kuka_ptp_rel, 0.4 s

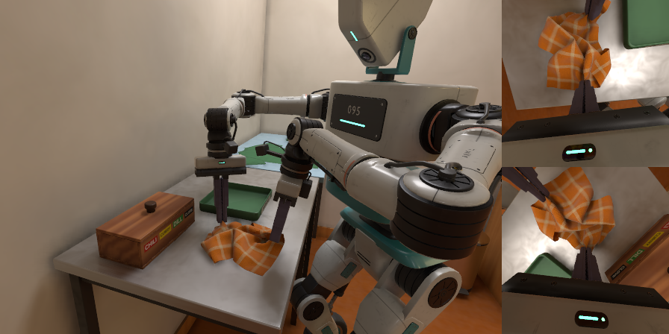R joints 89 27 -92 93 -87 78 -24, 476 -53 37, 0 17 -99, 100 -2 0, 2. L joints 78 32 -83 124 -106 91 58, 367 63 38, 14 -10 -99, -55 -84 1, 2. Torso joints 291. Base. Camera 611 590 396, -30 -90 -31, -95 30 4

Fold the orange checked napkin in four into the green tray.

R: PTP_REL {A1 6.32, A2 0.52, A3 3.60, A4 -0.39, A5 5.74, A6 6.54, A7 0.77}
R: GRIP(3.9)
L: PTP_REL {A1 7.07, A2 -1.01, A3 6.68, A4 -3.22, A5 10.60, A6 5.38, A7 -6.38}
L: GRIP(4.3)
SET_torso({t1 3.4})
